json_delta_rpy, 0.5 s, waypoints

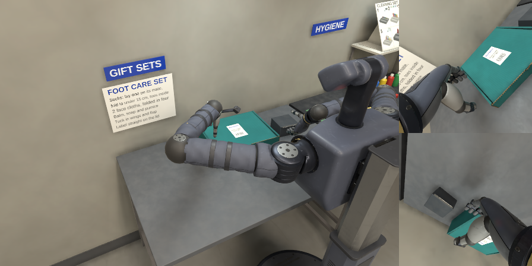R 496 -223 985, 97 -6 -22, -22 1 -98, 79, tips 15 0 125, 21 94 126, 4 94 126, -13 94 122, -27 96 107. L 567 206 1031, 8 -3 -100, -93 37 -8, 70, tips 15 -5 124, 21 -89 126, 4 -89 125, -13 -90 122, -27 -91 109. Base. Camera -423 731 1809, 74 -33 -58, -43 -90 -3

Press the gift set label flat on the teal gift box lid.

{"right": {"position": {"x": 0.0, "y": -0.1, "z": -0.1}, "thumb": {"thumb_x": 0.1, "thumb_y": 0.1, "thumb_z": 0.0}, "index": {"index_x": 0.0, "index_y": 0.2, "index_z": 0.0}, "middle": {"middle_x": 0.0, "middle_y": 0.2, "middle_z": 0.0}, "ring": {"ring_x": 0.0, "ring_y": 0.2, "ring_z": 0.0}, "little": {"little_x": 0.1, "little_y": 0.1, "little_z": 0.4}}, "left": {"position": {"x": -34.9, "y": 35.3, "z": 7.3}, "rotation": {"roll": -0.9, "pitch": -1.8, "yaw": 4.5}, "grip": 0.89, "thumb": {"thumb_x": 0.1, "thumb_y": 8.4, "thumb_z": 0.0}, "index": {"index_x": -0.6, "index_y": -8.1, "index_z": 0.1}, "middle": {"middle_x": 0.0, "middle_y": -8.5, "middle_z": 0.1}, "ring": {"ring_x": 0.0, "ring_y": -8.5, "ring_z": 0.1}, "little": {"little_x": -1.0, "little_y": -7.6, "little_z": -3.0}}}
